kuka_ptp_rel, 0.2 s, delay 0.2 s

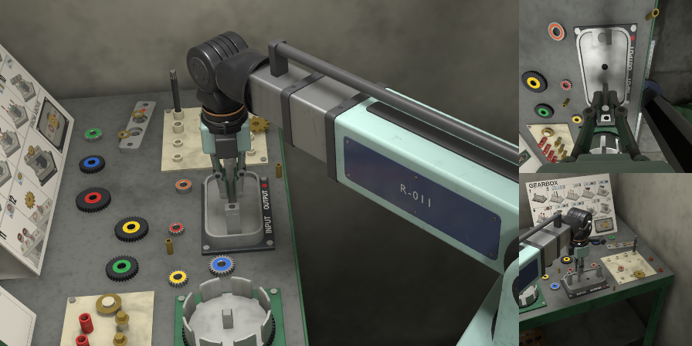R joints 15 87 66 54 0 -86 38, 611 -147 85, 1 0 -100, -80 -60 0, 11. Torso joints 715. Base. Camera -43 654 934, 47 -63 -62, -83 -56 -5

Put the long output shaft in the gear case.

GRIP(23.9)
